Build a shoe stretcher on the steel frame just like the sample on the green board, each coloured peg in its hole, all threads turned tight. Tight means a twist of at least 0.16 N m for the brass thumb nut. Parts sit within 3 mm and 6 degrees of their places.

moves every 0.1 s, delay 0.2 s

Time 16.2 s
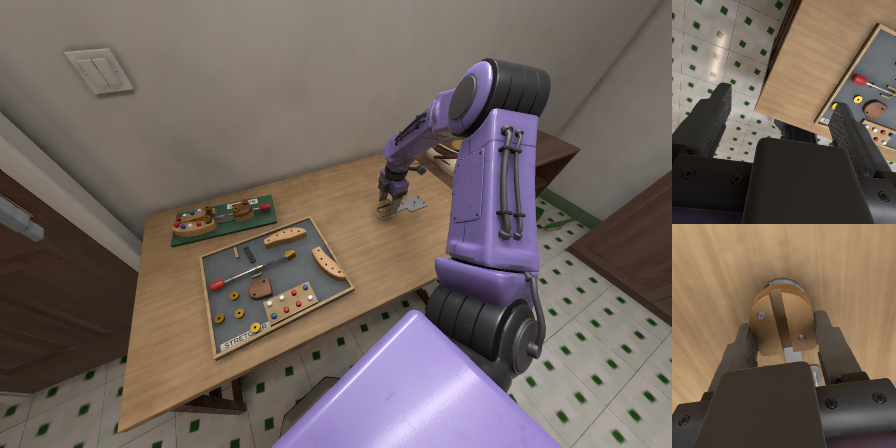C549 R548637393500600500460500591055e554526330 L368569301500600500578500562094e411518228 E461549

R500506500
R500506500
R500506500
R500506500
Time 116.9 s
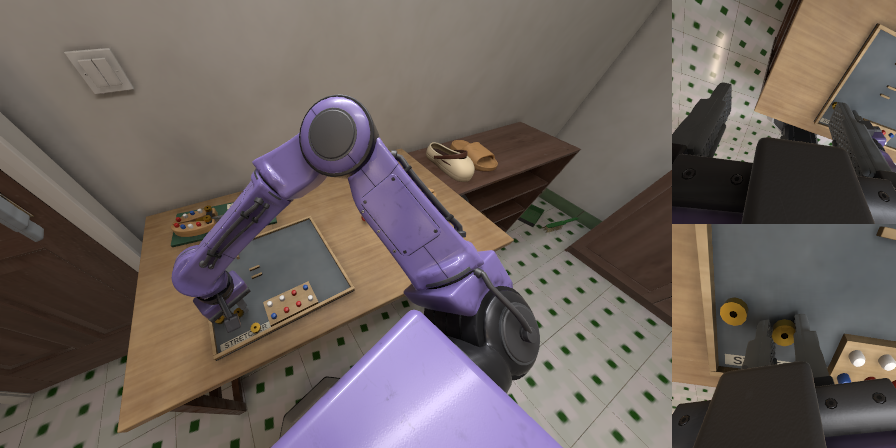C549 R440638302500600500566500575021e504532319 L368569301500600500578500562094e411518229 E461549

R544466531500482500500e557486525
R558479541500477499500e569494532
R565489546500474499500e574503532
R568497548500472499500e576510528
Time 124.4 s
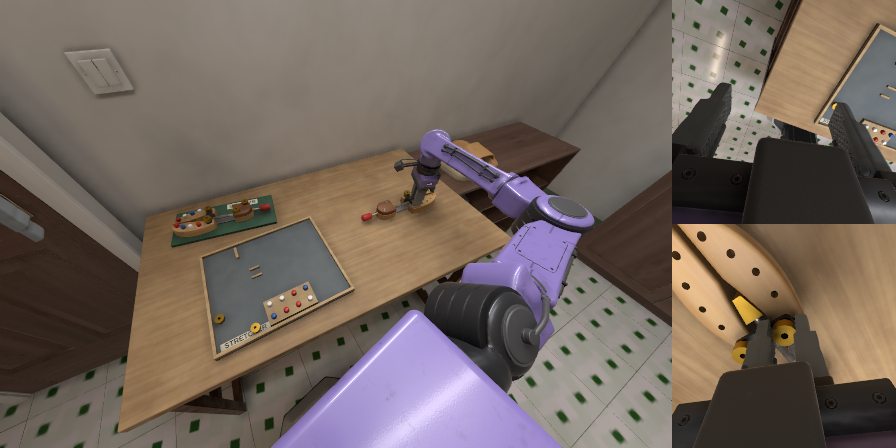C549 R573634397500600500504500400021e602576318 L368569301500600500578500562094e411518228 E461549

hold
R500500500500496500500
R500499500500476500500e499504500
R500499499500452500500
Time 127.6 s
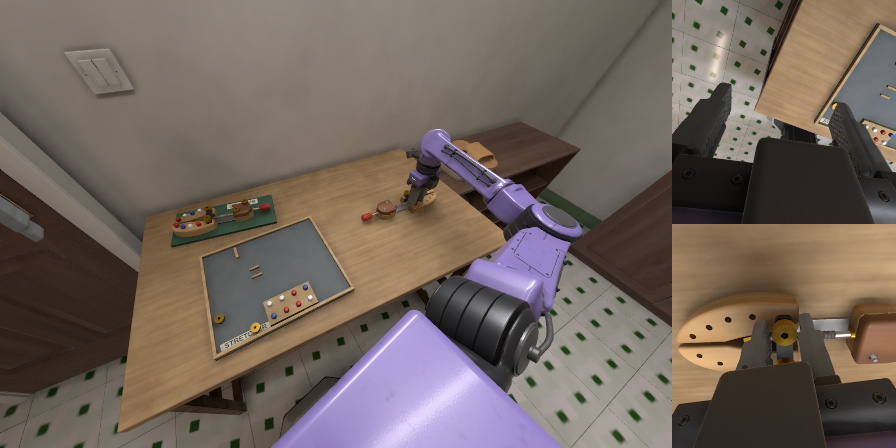C549 R573634397500600500416500446028e601581318 L368569301500600500578500562094e411518229 E461549

R500500500500501500472
hold
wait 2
R500500500500513500500
R500500500500536500500
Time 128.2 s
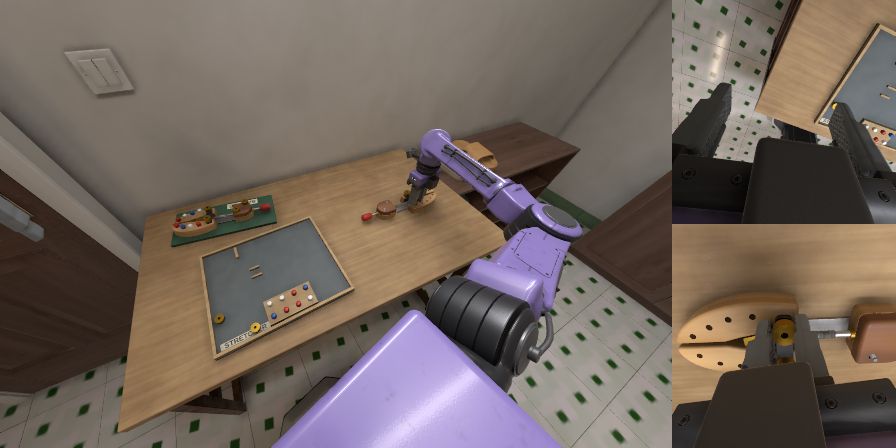C549 R573634397500600500415500447022e601581318 L368569301500600500578500562094e411518229 E461549

R500500500500558500500
R500500500500571500500
R500500500500576500500
R500500500500577499500
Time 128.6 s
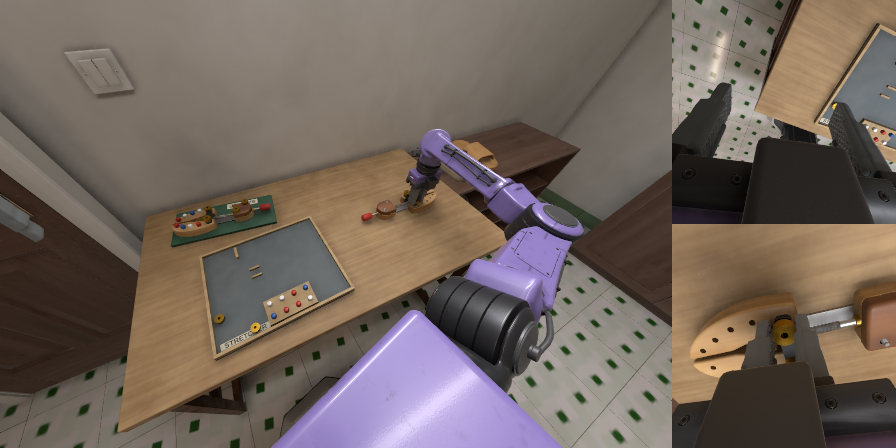C549 R573634397500600500401500484022e601580318 L368569301500600500578500562094e411518229 E461549

R500500500500577499500
R500500500500577499500e500501499
R500500500500577500500
R500500500500577500500
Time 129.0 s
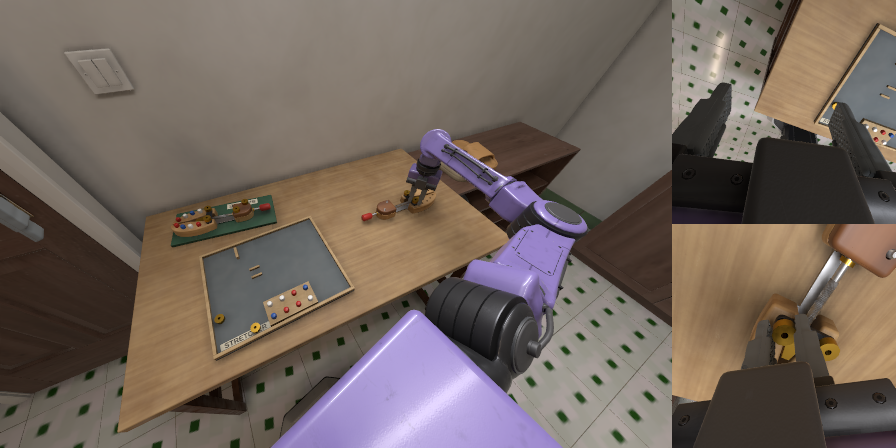C549 R573634397500600500424500565022e601579318 L368569301500600500578500562094e411518229 E461549

R500500500500577500500
R500500500500578500500
R500500500500578500500
R500500499500578500500
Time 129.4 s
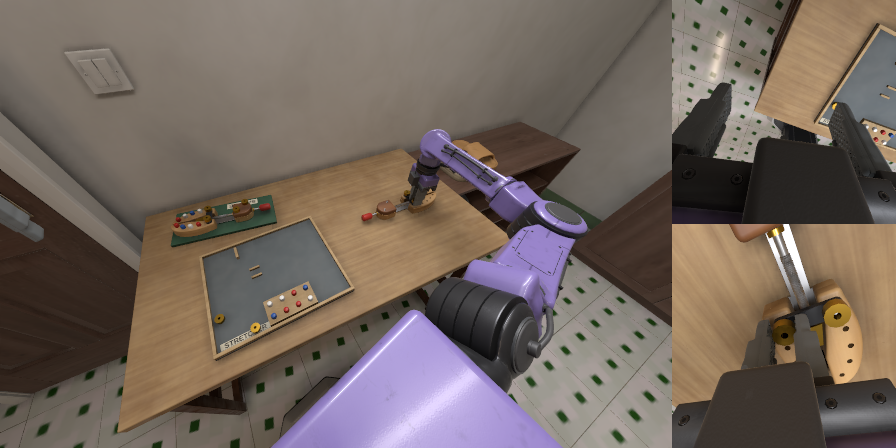C549 R572634397500600500501500600022e601578318 L368569301500600500578500562094e411518229 E461549

R500500499500577500500
R500500499500577500500
R500500499500577500500
R500500499500577500500
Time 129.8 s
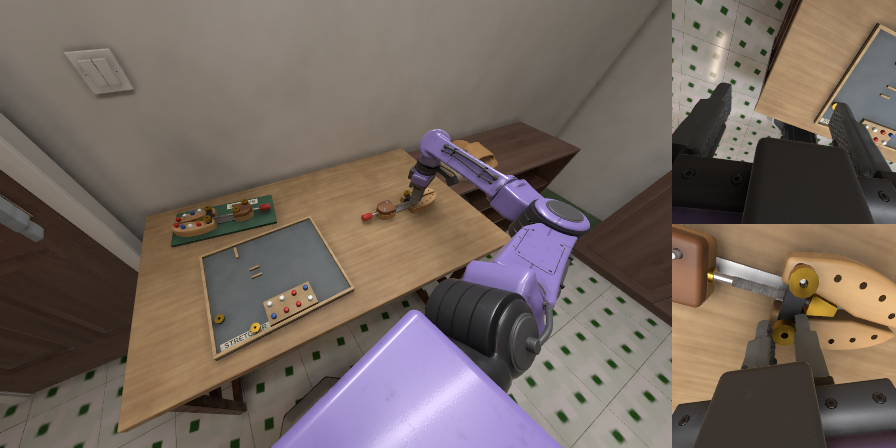C549 R572634397500600500577500563022e602577318 L368569301500600500578500562094e411518228 E461549

R500500500500577500500
R500500500500577500500
R500500500500577500500
R500500500500577500500
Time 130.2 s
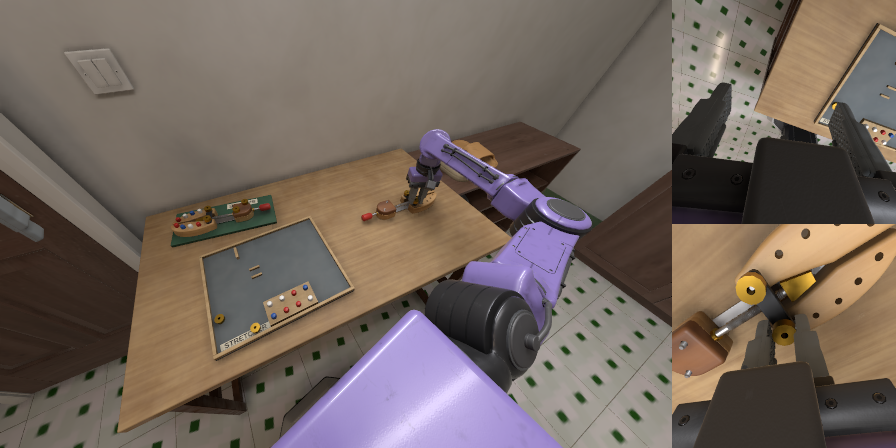C549 R573634397500600500598500482022e601576318 L368569301500600500578500562094e411518229 E461549

R500500500500577500500
R500500500500577500500
R500500500500565500500
R500500500500541500500
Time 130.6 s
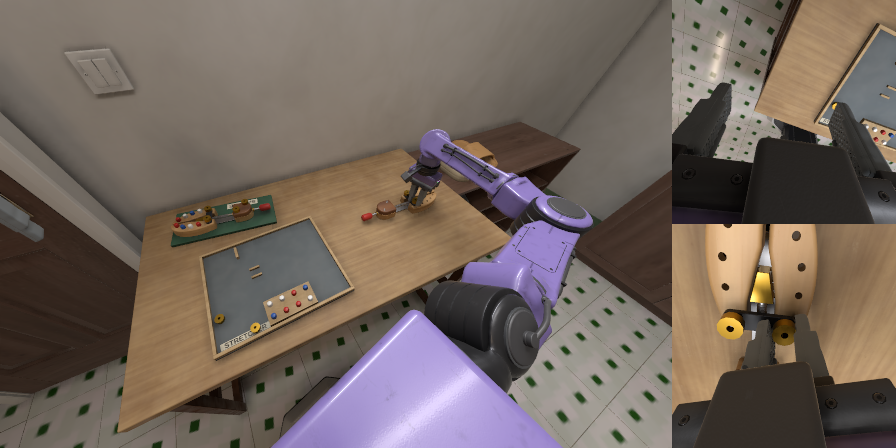C549 R573634397500600500550500413022e601576319 L368569301500600500578500562094e411518229 E461549

R500500500500519500500
hold
hold
hold
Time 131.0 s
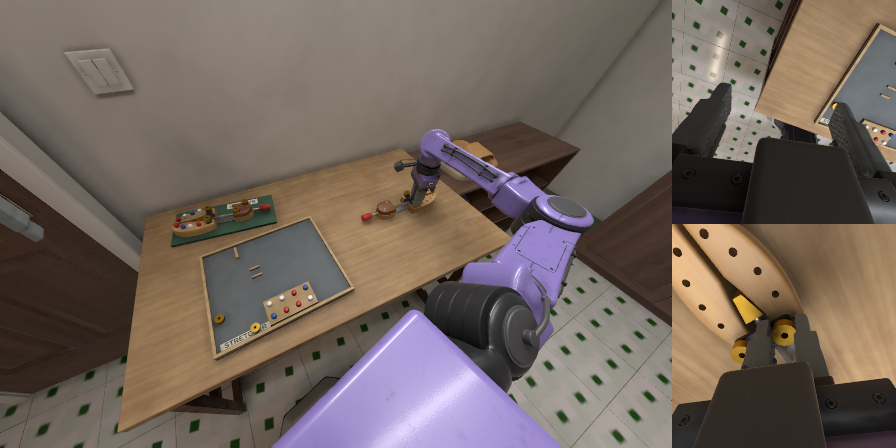C549 R573634397500600500505500400022e602576319 L368569301500600500578500562094e411518229 E461549

R500500500500500500510
R500500500500500500507
hold
hold
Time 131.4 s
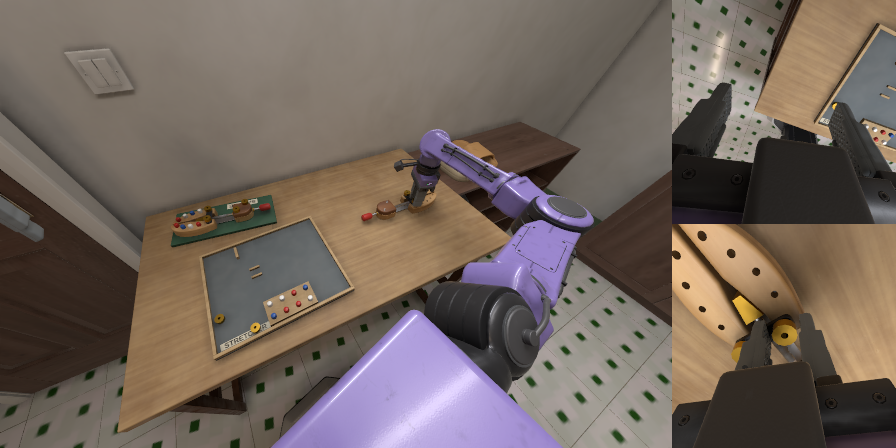C549 R573634397500600500504500400029e602576319 L368569301500600500578500562094e411518229 E461549

R500500500500496500500
R500500500500476500500
R500500500500452500500
R500500500500433500500
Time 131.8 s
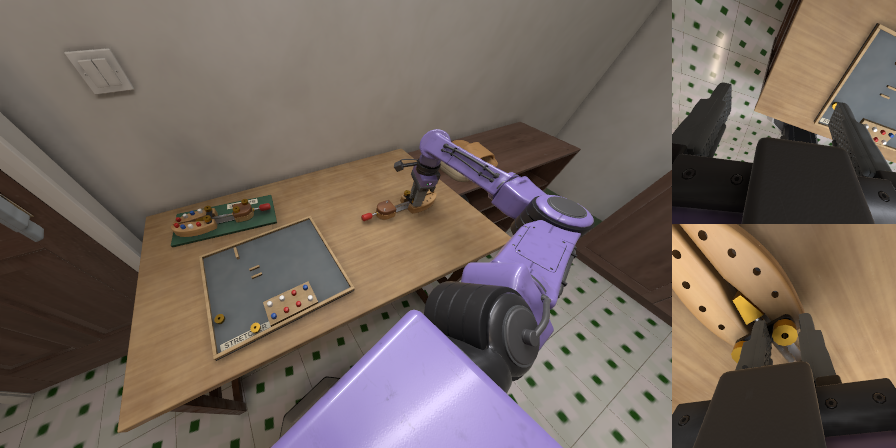C549 R573634397500600500510500401029e601576319 L368569301500600500578500562094e411518229 E461549

R500500499500425500500
R499500499500423500500
R499499500500423500500
R500499500500423500500e499505500
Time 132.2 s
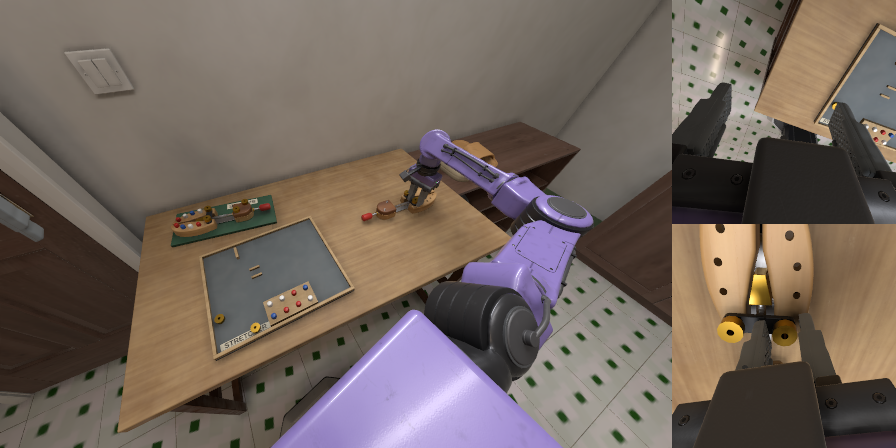C549 R573634397500600500577500437029e602576318 L368569301500600500578500562094e411518229 E461549

R500500500500423500500
R500500500500423500500
R500500500500423500500
R500500500500423500500
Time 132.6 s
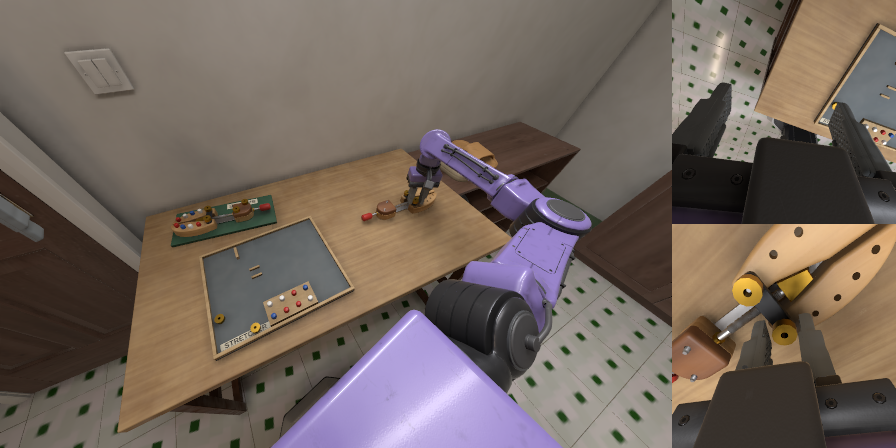C549 R572634397500600500598500518029e602577318 L368569301500600500578500562094e411518229 E461549

R500500500500423500500
R500500500500423500500
R500500500500423500500
R500500500500423500500
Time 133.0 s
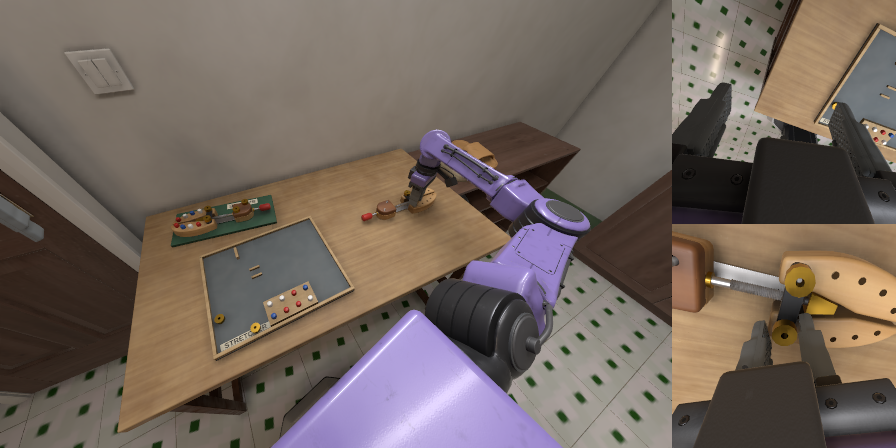C549 R573634397500600500549500587029e601578318 L368569301500600500578500562094e411518229 E461549

R500500499500422500500
R500500499500422500500
R500499500500422500500e499506500
R500500500500423500500
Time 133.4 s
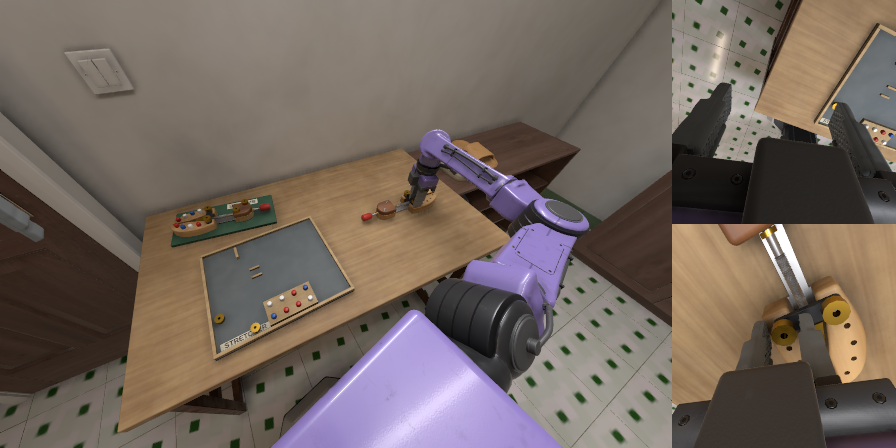C549 R573634397500600500465500594029e601578318 L368569301500600500578500562094e411518229 E461549

R500499500500423500500
R500500500500423500500
R500500500501423500500
R500500500500423500500
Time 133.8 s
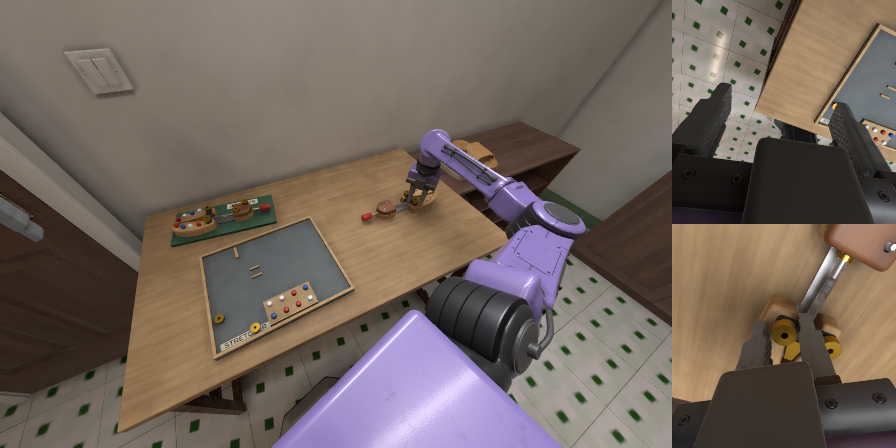C549 R573634397500600500406500533029e601580318 L368569301500600500578500562094e411518228 E461549

R500500500500427500500
R500500500500447500500
hold
hold
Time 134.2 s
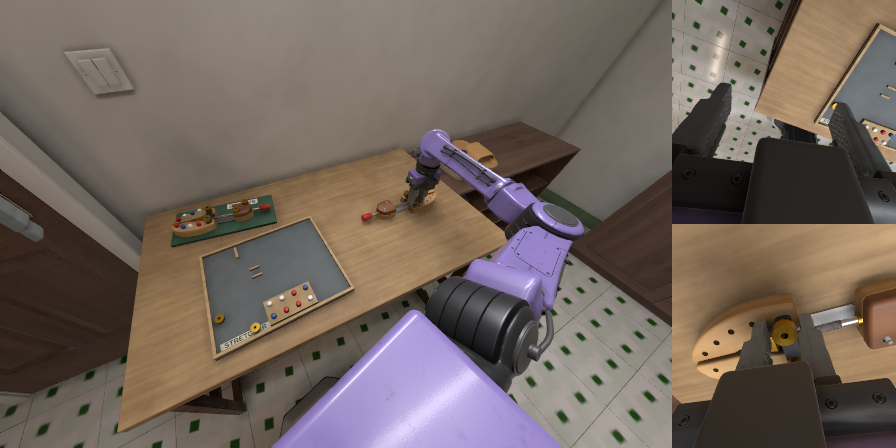C549 R573634397500600500411500454029e601580318 L368569301500600500578500562094e411518229 E461549

R500499500500498500500
hold
hold
R500500500500500500471
hold
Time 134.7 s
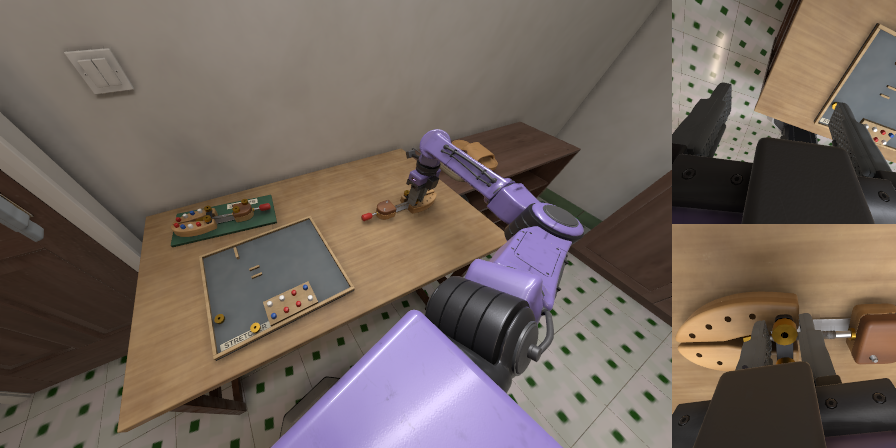C549 R573634397500600500416500446029e601580318 L368569301500600500578500562094e411518229 E461549

hold
hold
R500500499500513500500e500504499
R500500499500536500500
R500500500500558500500
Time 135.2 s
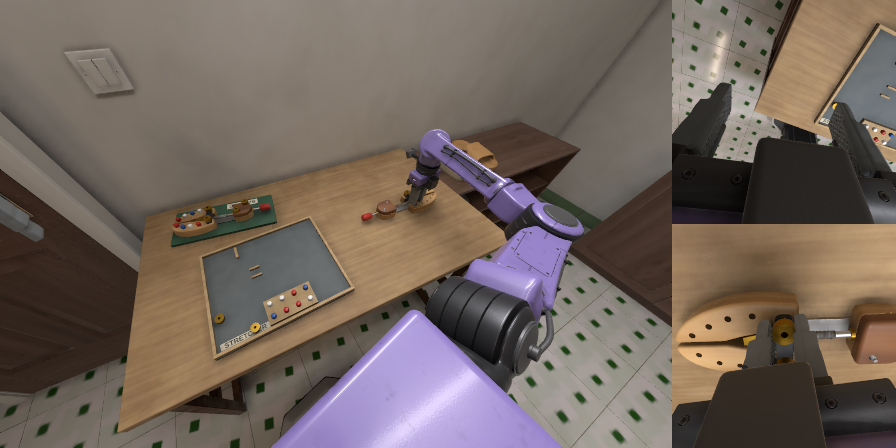C549 R573634397500600500416500446020e601581318 L368569301500600500578500562094e411518229 E461549

R500500500500571500500
R500500500500576500500
R500500500500577500500
R500500499500577500500
